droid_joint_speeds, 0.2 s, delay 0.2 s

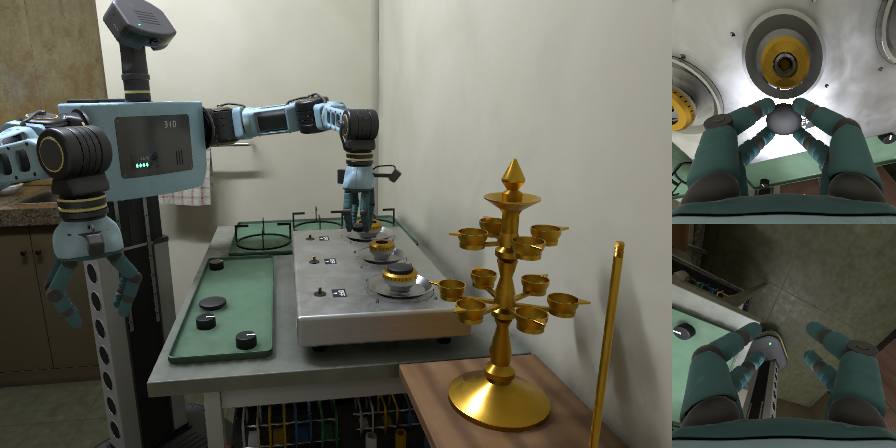R joints 79 49 -68 66 -103 99 -59, 571 -377 1017, 0 -1 -100, -27 -96 1, 45, tips 18 -31 131, 19 31 131, -19 31 131, -19 -31 131. L joints 98 31 -101 66 -80 87 -29, 587 207 1022, -1 -1 -100, 46 -89 0, 17, tips 19 16 130, 19 -17 130, -19 -18 131, -19 18 130. Torso joints 737. Base. Camera 1251 -649 1302, -63 74 -25, 76 65 -2

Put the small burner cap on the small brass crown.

[0.00, 0.00, 0.00, 0.01, 0.00, 0.00, 0.00, 0.59, 0.000, 0.000, 0.000, 0.000, 0.000, 0.000, 0.000, 0.000, 0.000, 0.000, 0.000, 0.000, -0.10, -0.13, 0.00, -0.30, -0.01, -0.04, -0.17, 0.98, 0.000, 0.000, 0.000, 0.000, 0.000, 0.000, 0.000, 0.000, 0.000, 0.000, 0.000, 0.000, 0.000, 0.000, 0.000, 0.00]
